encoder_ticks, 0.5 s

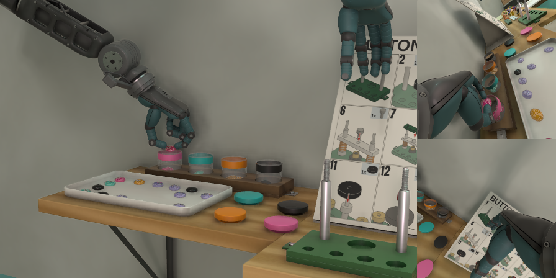R joints 13 132 -52 144 22 -17 94, 331 -415 251, 0 0 -100, 100 0 0, 96, tips 15 -12 123, 21 106 124, 4 106 125, -13 107 122. L joints 76 32 -115 97 63 -22 8, 472 17 60, 6 -1 -100, -34 94 -3, 7, tips 18 -31 107, 18 -62 108, 6 -44 64, -10 -42 57. Torso joints 517. Camera -616 -686 312, 86 48 -17, 49 -87 0
2199,3546,1461,3683,2297,1853,3112,96,15,-12,123,21,106,124,4,106,125,-13,107,122,2909,2416,743,3147,2760,1799,2140,7,18,-31,107,18,-62,108,6,-44,64,-10,-42,57,517

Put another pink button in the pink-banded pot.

2199,3546,1461,3683,2298,1853,3112,96,15,-12,123,21,106,124,4,106,125,-13,107,122,2904,2414,748,3145,2744,1794,2149,21,17,-22,108,17,-72,108,6,-43,70,-10,-41,62,517
